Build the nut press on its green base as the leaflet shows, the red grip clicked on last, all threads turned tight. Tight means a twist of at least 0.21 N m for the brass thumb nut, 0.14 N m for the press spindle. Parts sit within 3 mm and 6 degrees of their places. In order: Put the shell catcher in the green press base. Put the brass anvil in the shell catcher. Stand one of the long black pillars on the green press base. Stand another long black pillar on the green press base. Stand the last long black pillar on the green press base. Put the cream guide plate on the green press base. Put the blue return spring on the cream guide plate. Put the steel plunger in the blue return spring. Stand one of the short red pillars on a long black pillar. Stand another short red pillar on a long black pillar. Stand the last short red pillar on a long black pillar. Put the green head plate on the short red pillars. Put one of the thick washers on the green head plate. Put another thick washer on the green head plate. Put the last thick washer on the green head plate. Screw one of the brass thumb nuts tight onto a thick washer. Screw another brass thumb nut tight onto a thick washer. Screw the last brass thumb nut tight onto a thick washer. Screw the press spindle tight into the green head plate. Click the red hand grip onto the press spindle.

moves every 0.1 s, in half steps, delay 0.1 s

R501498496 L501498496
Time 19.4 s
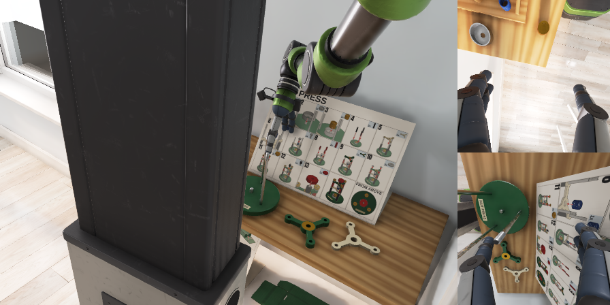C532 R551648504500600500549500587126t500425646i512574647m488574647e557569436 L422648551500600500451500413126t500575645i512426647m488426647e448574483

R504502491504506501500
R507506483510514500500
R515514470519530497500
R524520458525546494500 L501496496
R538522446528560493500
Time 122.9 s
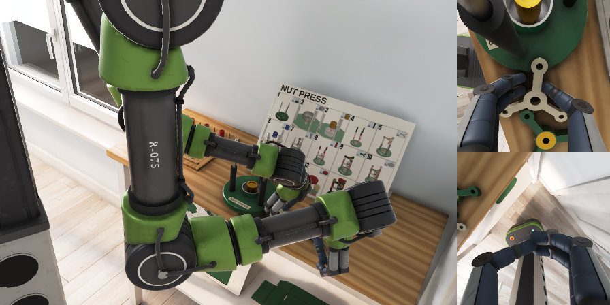C532 R562661396500600501524500403000t500496628i512503630m488505630e482611360 L551685466483596524583501555024t500521646i512479647m488480647e464604452

Lt500500499i500505500m500503500
Li500505500m500500499
Li500505500
L498498500i500505500
Li500505500
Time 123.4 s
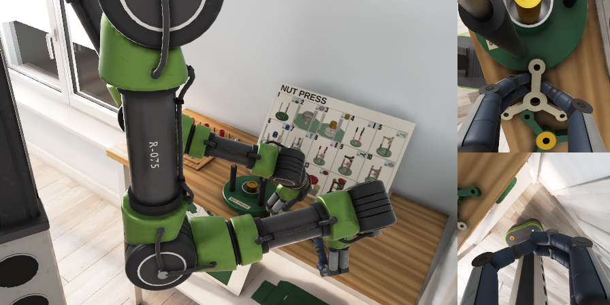C532 R562661396500600501524500403000t500496628i512503630m488505630e482611360 L551685466483596524583501555018t500519645i512487647m488482647e464604452

Rt500501500 Li500505500
Lt500501500i500506499
Lt500495499i500504498m500504499
Ri500499500 Lt500488496i500508496m500509497
Lt500482493i500511495m500513496
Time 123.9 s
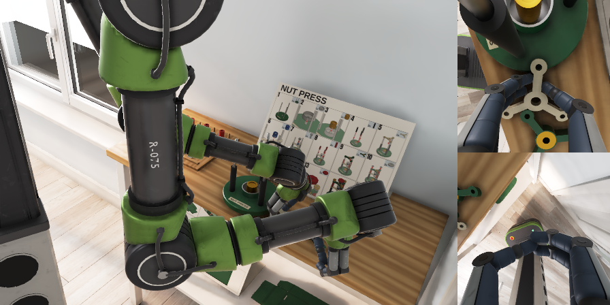C532 R562661396500600501524500403000t500496628i512504630m488505630e482611360 L551685466483596524583501555016t500520645i512491647m488482646e464604452

Lt500484493i500512494m500511496
Rt500500501 Lt500490496i500510496m500506498
hold
hold
Rt500499500i500500499
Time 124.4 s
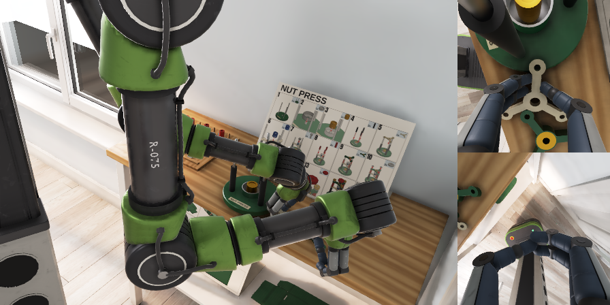C532 R562661396500600501524500403000t500496628i512504631m488505630e482611360 L551685466483596524583501555012t500517644i512490647m488485646e464604452

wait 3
Rt500501500 L498488500
Ri500499500 L498476500
L496468499
L496464499
Rt500499500 L498466500
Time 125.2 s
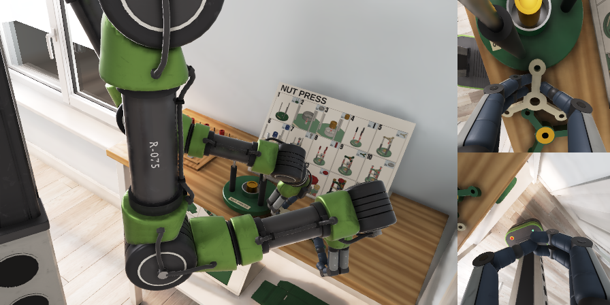C532 R562661396500600501524500403000t500496628i512504631m488505630e482611360 L551681466483596524583501555012t500517644i512490647m488485646e463605452

L500470500t500489496i500511495m500508497
L498480502t500487495i500513494m500509497
Lt500485494i500514493m500510496
Rt500501500 L498494500i500514494
hold
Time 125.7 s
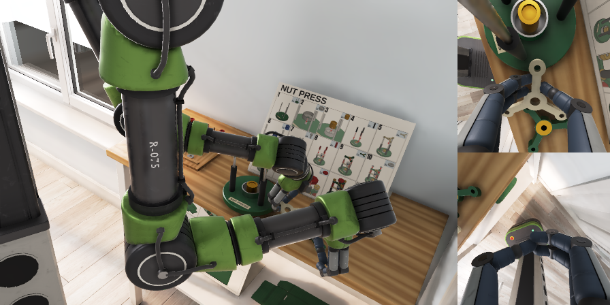C532 R562661396500600500524500403000t500496628i512503630m488505630e482611360 L551677466483596524583501555012t500517644i512491646m488486645e462605452

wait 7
Rt500499500
hold
Rt500499500
Rt500501500
L500490502500498500500
L505474507498494500500
L512448512496486499500
L517420519494476499500
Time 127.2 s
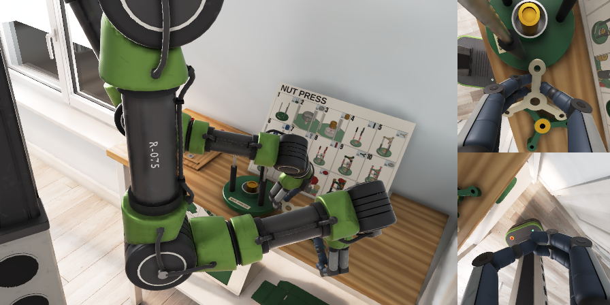C532 R562661396500600501524500403000t500496628i512503631m488505630e482611360 L552675466483596523582501557012t500517644i512491646m488486645e462605452

L520396524491468496500
L517380529489462496500
L508374534489458496500
L498374536489456494500
L479382537489454492500
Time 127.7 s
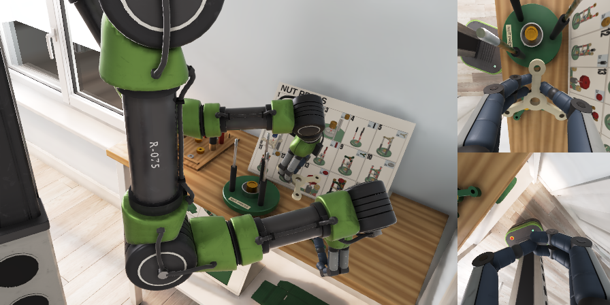C532 R563661396500600501524500403000t500496628i512503631m488505630e482611360 L555653472481597512567504575012t500517644i512491646m488486645e467603454

L463390538490454490500
L444402541492456488500
L426414542492456486500
L407432542495456485500
L391448544495456483500
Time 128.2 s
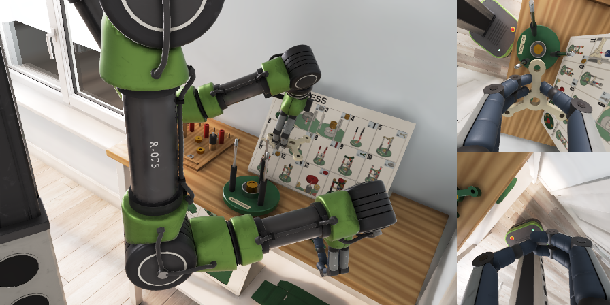C532 R562661396500600501524501403000t500496628i512503631m488505630e482611360 L546633479487599500540505592012t500517644i512491646m488486645e466604458

L387474539497460483500
Rt500499500 L401502531498468487500
Rt500499500 L427526522499478492500
Rt500499500 L459534511
Rt500501500 L483530505
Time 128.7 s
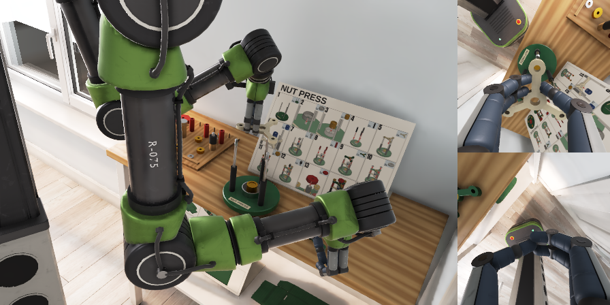C532 R562661396500600500524500403000t500495628i512503631m488505630e482611360 L527631486498600496517504598012t500517644i512491646m488486645e447610459

L494520501
L498508500502500500500
hold
hold
hold
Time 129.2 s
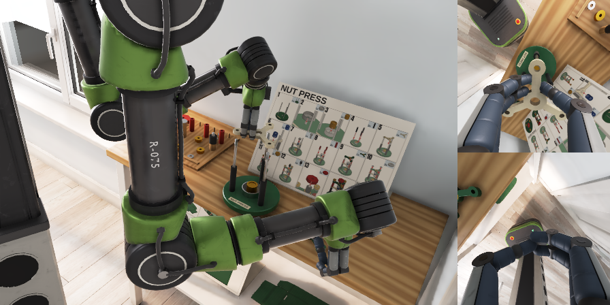C532 R563661396500600500524500403000t500496628i512503631m488505630e482611360 L526634486498600497516504599012t500517644i512491646m488486645e445610458

hold
L498510500
L496520499498500498500
L496526499
L496524499
L496520499
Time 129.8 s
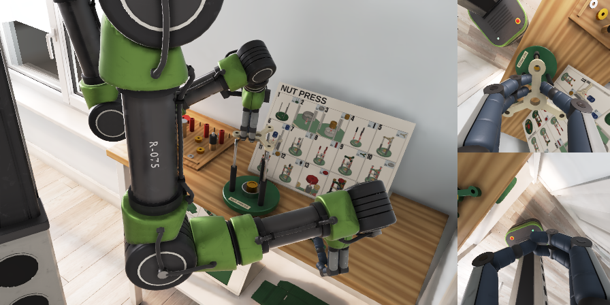C532 R562661396500600500524500403000t500496628i512503631m488505630e482611360 L526637486498600496516504599012t500517644i512491646m488486645e444610458

L496516499
hold
hold
hold
hold
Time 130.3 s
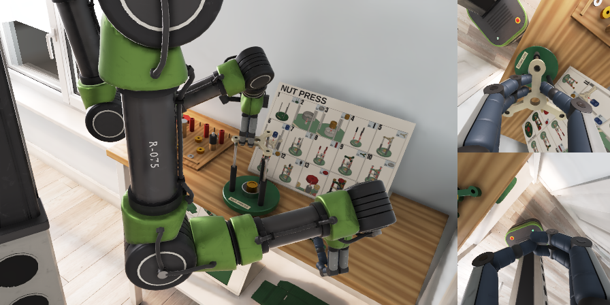C532 R562661396500600500524500403000t500496628i512503631m488505630e482611360 L526640486499600496516504599012t500517644i512491646m488486645e443610458

L500516500
L500534498
L500550498
L498554500
L498556500
L496558499
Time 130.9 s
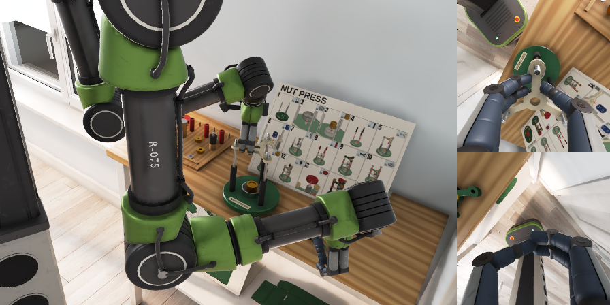C532 R562661396500600500524500403000t500496628i512503631m488505630e482611360 L526647486498600496516504599012t500517644i512491646m488486645e441611458

L496558499
L496556499
L498548500
L498538500
L498524500
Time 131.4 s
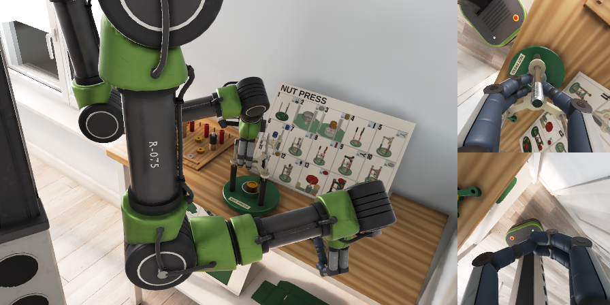C532 R562661396500600500524500403000t500496628i512503631m488505630e482611360 L526659486498600496516504599012t500517644i512491646m488486645e439611457

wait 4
L498500500
hold
hold
hold
Lt500493497i500507497m500505498
Lt500499500i500501500m500501500
Lt500502500i500499500m500498500
Lt500503500i500497500m500497500
Lt500503500i500496500m500496500
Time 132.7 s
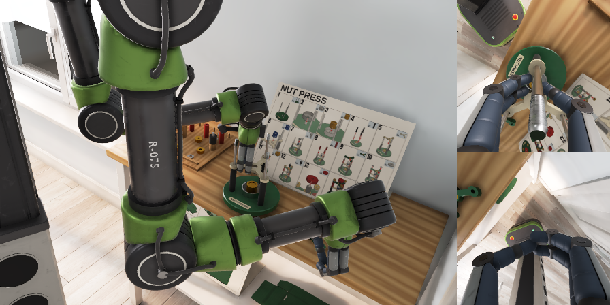C532 R562661396500600500524500403000t500496628i512503631m488505630e482611360 L526662486499600496516504599015t500519644i512489647m488484646e439611457

Lt500507500i500489499m500493500
Lt500506501i500488500m500494501
Lt500503501
Lm500497501
hold
